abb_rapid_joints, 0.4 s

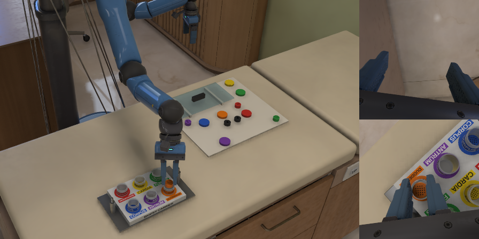R joints 81 38 69 -13 -80 -154, 138 -880 859, -15 -48 -87, -95 30 0, 25. L joints -18 22 93 0 -115 18, 529 67 816, 0 0 -100, 0 100 0, 94. Torso joints 598. Base. Camera -170 -1821 1925, 26 73 -63, 95 -30 4
T_ROB_R: MoveAbsJ [80.7,37.7,68.8,-13.2,-79.7,-153.6], vmax, fine, tool0;
T_ROB_R: g_MoveTo 25.1;
T_ROB_L: MoveAbsJ [-18.3,21.9,93.0,0.0,-114.8,18.3], vmax, fine, tool0;
T_ROB_L: g_MoveTo 94.0;
Set_torso [598.2];
Set_base [0.0,0.0,0.0];

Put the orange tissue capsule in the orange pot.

T_ROB_R: MoveAbsJ [80.7,37.4,67.8,-13.3,-78.3,-153.3], vmax, fine, tool0;
T_ROB_R: g_MoveTo 45.4;
Set_base [-0.1,0.2,0.0];
